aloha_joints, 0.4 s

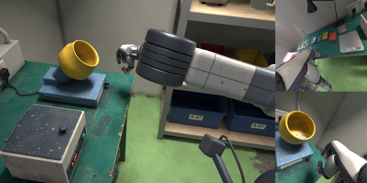R joints 109 16 108 111 144 45 103, 323 -730 132, 27 -21 -94, 12 -96 25, 11, tips 17 28 106, 18 65 107, 6 43 74, -10 40 66, -21 39 59. L joints 104 13 -84 105 69 -96 90, 499 -53 260, 0 0 -100, -100 0 0, 96, tips 15 12 123, 21 -106 124, 4 -106 125, -13 -107 122, -28 -104 102. Torso joints 514. Base. Camera 583 -16 672, -33 -68 -66, -92 38 6
[1.824, 0.223, -1.463, 1.830, 1.203, -1.682, 1.565, 1.00, 0.015, 0.012, 0.123, 0.021, -0.106, 0.124, 0.004, -0.106, 0.125, -0.013, -0.107, 0.122, -0.028, -0.104, 0.102, 1.898, 0.283, 1.890, 1.931, 2.522, 0.778, 1.792, 0.11, 0.017, 0.028, 0.106, 0.018, 0.065, 0.107, 0.006, 0.043, 0.074, -0.010, 0.040, 0.066, -0.021, 0.039, 0.059, 0.514, 0.000, 0.000, 0.000]

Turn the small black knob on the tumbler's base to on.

[1.823, 0.223, -1.463, 1.830, 1.203, -1.681, 1.565, 1.00, 0.015, 0.012, 0.123, 0.021, -0.106, 0.124, 0.004, -0.106, 0.125, -0.013, -0.107, 0.122, -0.028, -0.104, 0.102, 1.750, 0.239, 1.995, 1.872, 2.777, 0.560, 1.976, 0.11, 0.017, 0.029, 0.107, 0.018, 0.065, 0.108, 0.006, 0.043, 0.075, -0.010, 0.040, 0.065, -0.021, 0.039, 0.059, 0.514, 0.000, 0.000, 0.000]
